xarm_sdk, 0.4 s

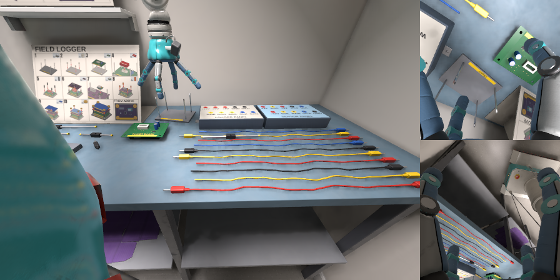R 471 -304 198, -4 18 -98, -83 54 13, 126, tips 0 -73 123, 72 0 123, 0 72 123, -72 0 123. L 362 477 153, -1 0 -100, -81 -58 1, 96, tips 0 58 126, 95 0 110, 0 -52 128, -95 0 110. Base. Head 46 34. Camera 138 63 267, 58 59 -57, 72 -70 0
right.set_servo_cartesian([471.3, -304.0, 198.0, 172.4, 7.6, -124.1])
right.set_gripper_position(850)
right.move_thumb(0.0, -72.6, 123.2)
right.move_index(72.4, 0.0, 123.3)
right.move_middle(0.0, 72.4, 123.3)
right.move_ring(-72.4, 0.0, 123.3)
left.set_servo_cartesian([362.0, 476.7, 152.6, 179.6, 0.0, -54.2])
left.set_gripper_position(650)
left.move_thumb(0.0, 57.9, 126.4)
left.move_index(94.9, 0.0, 109.6)
left.move_middle(0.0, -52.0, 127.6)
left.move_ring(-94.9, 0.0, 109.6)
base.move(0.0, 0.0, 0.0)
head.move(45.7, 34.4)

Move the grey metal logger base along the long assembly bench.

right.set_servo_cartesian([471.0, -304.0, 198.1, 172.4, 7.6, -124.1])
left.set_servo_cartesian([418.0, 559.3, 151.0, 180.0, 0.7, -55.1])
left.set_gripper_position(824)
left.move_thumb(0.0, 68.1, 123.4)
left.move_index(95.5, 0.0, 109.0)
left.move_middle(0.0, -67.8, 123.5)
left.move_ring(-95.5, 0.0, 109.0)
base.move(0.1, 0.0, 0.0)
head.move(45.6, 34.4)
